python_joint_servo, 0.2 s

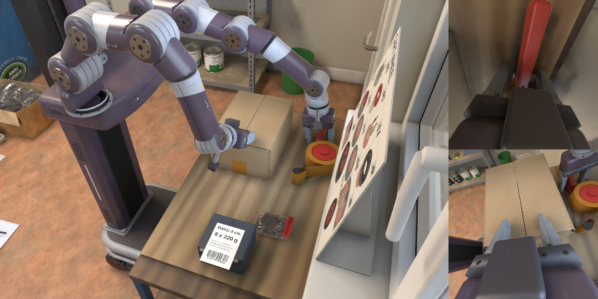R joints 4 40 35 88 -102 -57 20, 449 -36 163, 5 81 -58, 100 -6 0, 60. L joints -5 91 0 32 -1 48 95, 663 141 38, 17 0 -99, 99 -1 17, 62. Torso joints 749. Base. Camera 743 -815 896, -30 66 -69, 93 36 -6
right.servo_j([0.076, 0.697, 0.607, 1.543, -1.784, -0.989, 0.352])
right.gripper.move(0.060)
left.servo_j([-0.087, 1.584, -0.008, 0.554, -0.025, 0.842, 1.663])
left.gripper.move(0.062)
torso.move(0.749)
base.move(0.000, 0.000, 0.000)

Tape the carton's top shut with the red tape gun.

right.servo_j([0.072, 0.703, 0.609, 1.541, -1.782, -0.981, 0.353])
left.servo_j([-0.087, 1.603, -0.019, 0.535, -0.023, 0.849, 1.662])
